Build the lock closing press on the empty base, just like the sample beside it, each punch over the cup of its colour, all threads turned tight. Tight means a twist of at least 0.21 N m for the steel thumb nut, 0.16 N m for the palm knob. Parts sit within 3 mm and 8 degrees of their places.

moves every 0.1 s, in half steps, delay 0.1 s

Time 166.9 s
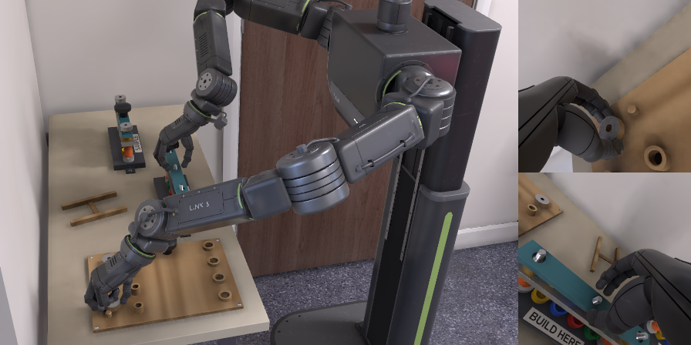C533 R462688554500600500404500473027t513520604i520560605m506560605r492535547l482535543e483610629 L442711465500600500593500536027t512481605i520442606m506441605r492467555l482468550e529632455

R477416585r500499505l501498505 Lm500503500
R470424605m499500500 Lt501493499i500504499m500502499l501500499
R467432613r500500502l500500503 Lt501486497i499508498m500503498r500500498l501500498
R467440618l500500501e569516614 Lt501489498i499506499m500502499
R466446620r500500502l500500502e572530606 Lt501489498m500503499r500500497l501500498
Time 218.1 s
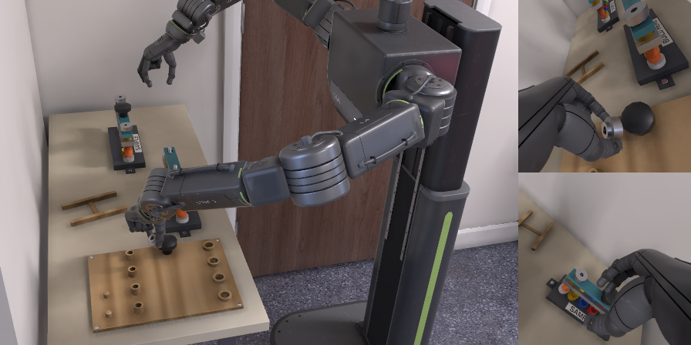C533 R447662606501600500404500473035t513515604i520563605m505563605r492534555l482533550e514614674 L457701502509599506562500421014t512480605i512444605m505463553r492464547l482465543e530628455

L506500480523462479500
L507500481524462480500
L509502481527464481500e514516487
L507502481528464483500
L507504481528464483500
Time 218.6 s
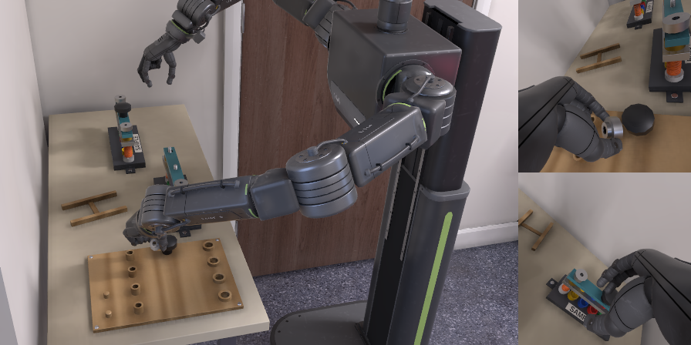C533 R447662606500600500404500473035t513515604i520563605m505563605r492534555l482533550e514614674 L458701499520594528581500441014t512480604i512444605m505463553r492464547l482465543e533631452

L507504481528462485500e529536482
L509508481529462487500
L509508481530462489500
L510510483531464491500t503484496e538544483
L509510485532464492500e541550484
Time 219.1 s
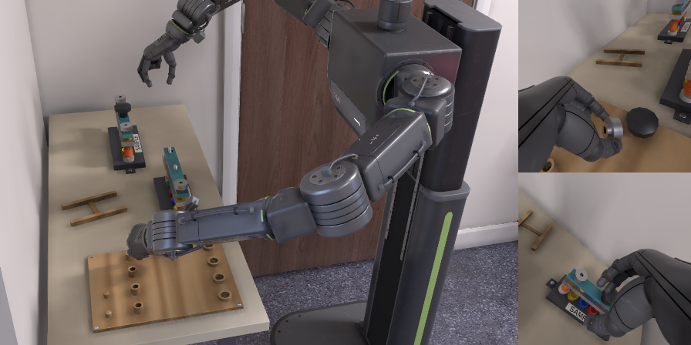C533 R447661606500600500404500473035t513515604i520563605m505563605r492534555l482533550e514614674 L459703495519583552594500466014t512480604i512444605m505463553r492464547l482465543e539637448

L510512487532464494500e546554486
L510514487531464495500e543552489
L510516487530466498500e543554494
L508518490523472498500e539552498
L507518492518480501500e528546503
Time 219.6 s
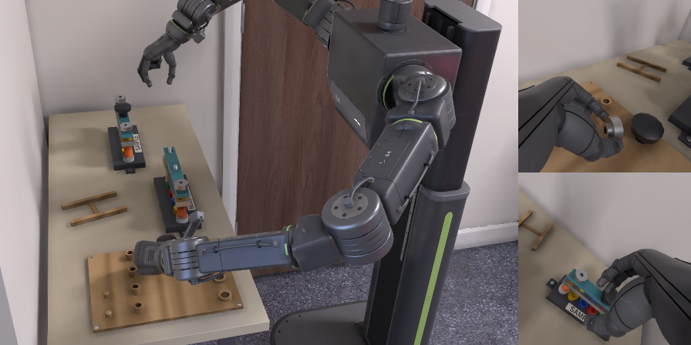C533 R447661606500600500404500473035t513515604i520563605m505563605r492534555l482533550e514614674 L460705493507568573600499491014t513480605i512444605m505463553r492464547l482465543e548648445

L505518498511488500500e516536506
L502514499
hold
hold
L503498501
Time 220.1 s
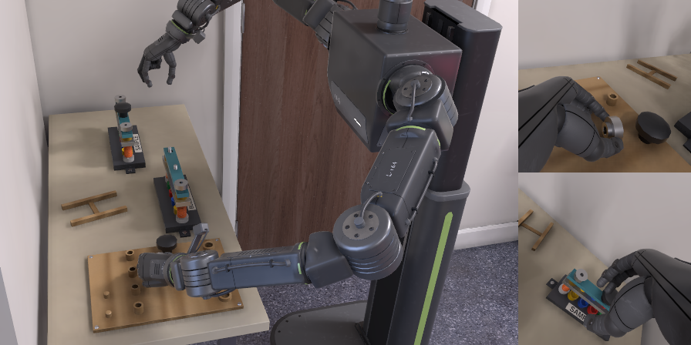C533 R447662606500600500404500473035t513515604i520563605m505563605r492534555l482533550e514614674 L461708492500562579600499501014t513480605i512444605m505463553r492464547l482465543e552655445

hold
L503498501
L503504501
L502508504501498502500t501484496
L502510504
L501510502
L502510499500500500500
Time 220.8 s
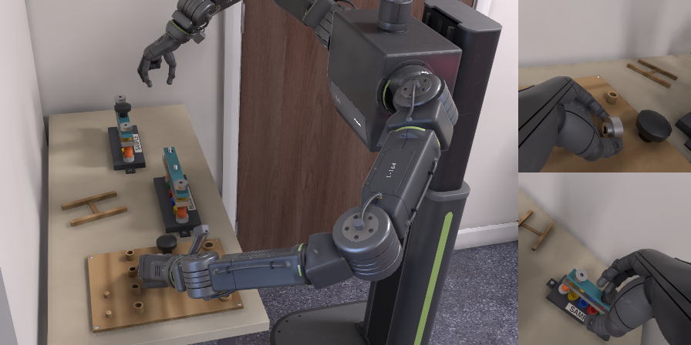C533 R447662606500600500404500473035t513515604i520563605m505563605r492534555l482533550e514614674 L461710493499561579600500502014t513480605i512444605m505463553r492464547l482465543e552656446

L502510499
L503510501
L502498499
L503496501
Lt499484495
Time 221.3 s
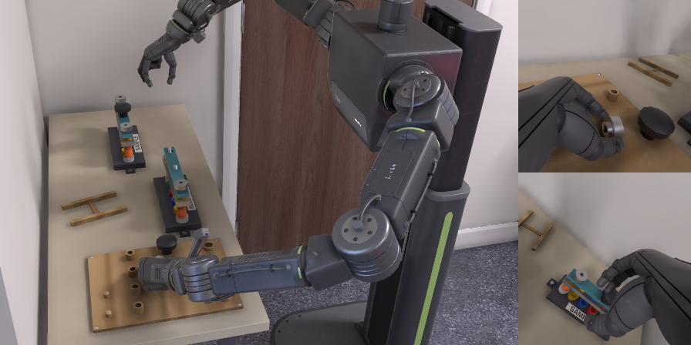C533 R447661606500600500404500473035t513515604i520563605m505563605r492534555l482533550e514614674 L461711493499561579600500502014t514480605i513444605m505463553r492464547l482465543e552657446

hold
hold
hold
L502500499t500487497i502514496
Lt500495499i501506499
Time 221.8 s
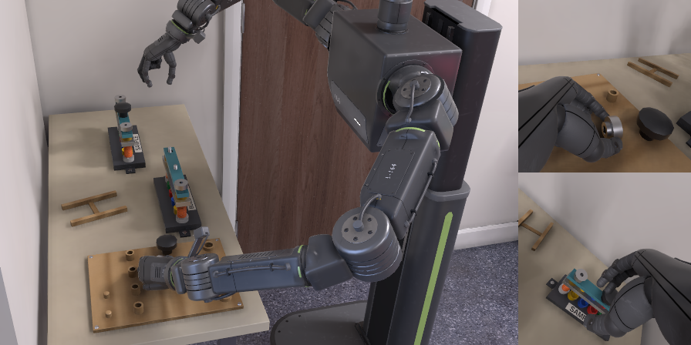C533 R447661606500600500404500473035t513515604i520563605m505563605r492534555l482533550e514614674 L461711493499561579600500502014t512479604i512443605m505463553r492464547l482465543e552656446

Lt500501500i500499500
Lt500501500
Lt500501500i500498500
Lt500502500i500498500
Lt500504500i500495500
Lt500506500i500494500m500501504r500501504l500501503
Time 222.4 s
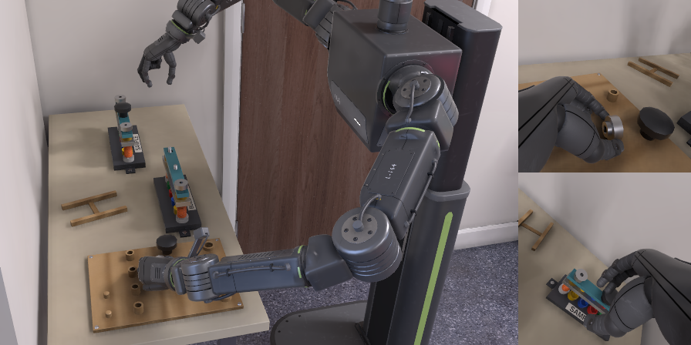C533 R447662606500600500404500473035t513515604i520563605m505563605r492534555l482533550e514614674 L461711493499561579600500502018t512482604i512440606m505463553r492464547l482465543e552657446

Lt500504500m500500505r500501503
Lm500500506r500502503l500501505
Lm500500505r500501504
Lm500500504l501501503
hold
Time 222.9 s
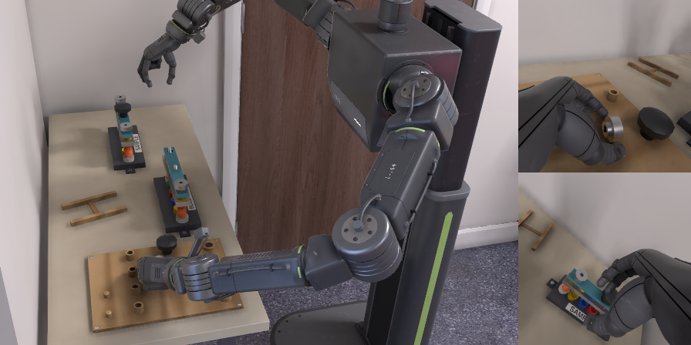C533 R447661606500600500404500473035t513515604i520563605m505563605r492534555l482533550e514614674 L461711493499561579600500502025t512487604i512435606m505463560r492467552l482467548e552657446

Lr500500502
Lm500500501l500500501
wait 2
L503486501
L503470501
L501462502489500500500
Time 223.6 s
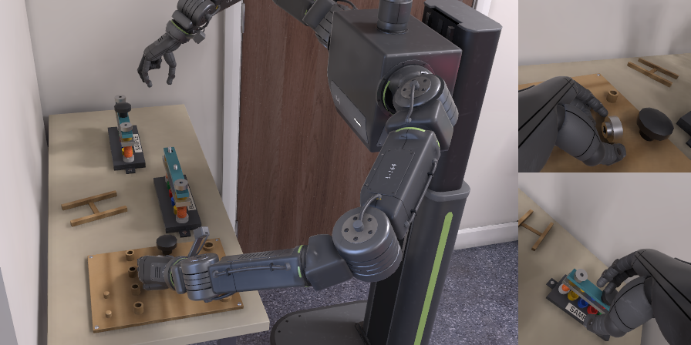C533 R447662606500600500404500473035t513515604i520563605m505563605r492534555l482533550e514614674 L461710493499561579600500502025t512487604i512435606m505463562r492467555l482467550e552656446

L502464504476500500500
L502472504462500499500
L502478505455500498500
L501482508453502497500e448380501
Re497498497 L501486506451500498500e432360520
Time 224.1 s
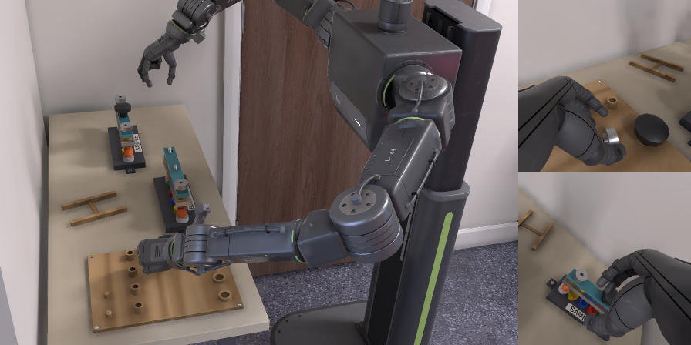C533 R447661606500600500404500473035t513515604i520563605m505563605r492534555l482533550e514614674 L461704493499577564600500502025t512487604i512435606m505463562r492467555l482467550e550643442

L502486504453500497500e433366532
L505486502455502498500e457412526
L505488502455502498500t500499500i500501500e482464513
L504490505453500499500e487492510
L501488506450498501500
